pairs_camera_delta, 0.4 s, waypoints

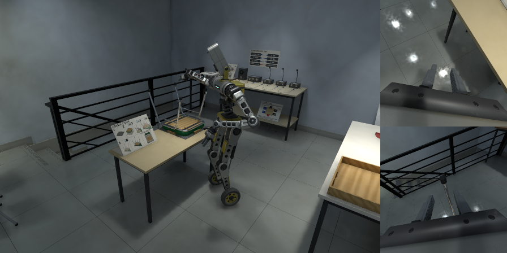R -104 -558 2737, -49 17 85, 82 -22 52, 48. L 110 147 1915, -52 81 26, -16 -40 90, 34. Base. Camera 1720, 0 -92 -40

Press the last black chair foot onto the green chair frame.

done
